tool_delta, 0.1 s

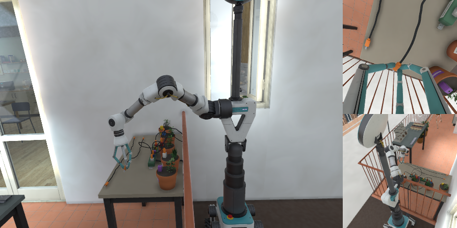R -310 624 1094, 12 99 -11, 98 -14 -12, 5, tips 0 -20 197, 3 2 199, -3 2 200. Base. Camera 746, -2 27 96, 100 6 0

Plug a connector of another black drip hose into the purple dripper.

R497535471498527506568t500538483i449471461m551471460 B500500500
